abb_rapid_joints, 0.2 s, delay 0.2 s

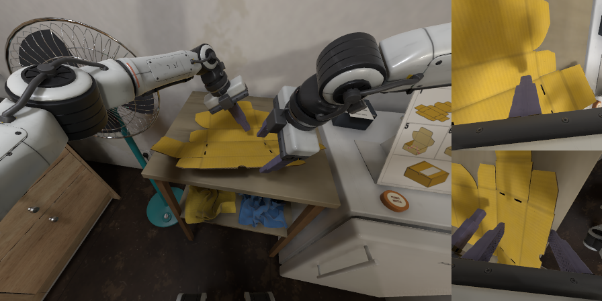R joints 126 39 -118 124 -88 59 -8, 440 -104 962, 34 17 -92, -94 1 -34, 90. L joints 94 0 -105 39 -49 65 -149, 610 -79 904, 1 -52 -86, 0 -86 52, 0. Torso joints 317. Base. Head -1 48. Camera 149 -1 1284, 67 -1 -74, -1 -100 0
T_ROB_R: MoveAbsJ [126.2,39.0,-117.7,124.0,-87.6,58.8,-8.4], vmax, fine, tool0;
T_ROB_R: g_MoveTo 90.0;
T_ROB_L: MoveAbsJ [93.7,0.1,-105.4,39.3,-49.4,64.8,-149.3], vmax, fine, tool0;
T_ROB_L: g_MoveTo 0.0;
Set_torso [316.7];
Set_base [0.0,0.0,0.0];
Set_head [-0.7,47.6];

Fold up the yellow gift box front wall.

T_ROB_R: MoveAbsJ [123.8,39.0,-120.0,128.7,-94.4,57.0,-1.9], vmax, fine, tool0;
T_ROB_L: MoveAbsJ [99.2,12.7,-110.5,70.0,-52.8,49.6,-136.0], vmax, fine, tool0;
